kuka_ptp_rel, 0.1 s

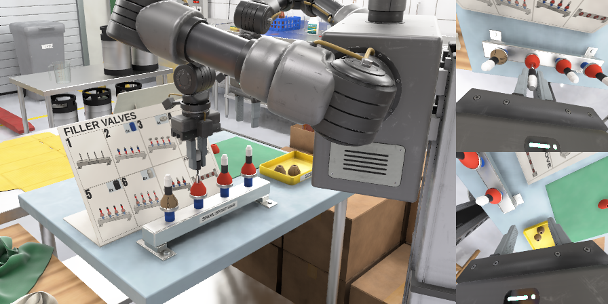R joints 118 45 -117 132 -72 10 119, 411 -294 210, 0 0 -100, 82 -57 0, 62. L joints 106 -4 -106 100 -70 13 165, 444 -22 179, 0 0 -100, -48 -88 0, 17. Torso joints 806. Base. Camera -2 928 615, 34 -87 -36, -93 -36 0

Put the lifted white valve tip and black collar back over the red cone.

R: PTP_REL {A1 0.10, A2 0.09, A3 0.01, A4 0.12, A5 -0.05, A6 0.07, A7 0.03}
L: PTP_REL {A1 0.49, A2 -0.16, A3 -1.00, A4 0.09, A5 1.16, A6 0.28, A7 0.21}
L: GRIP(8.2)
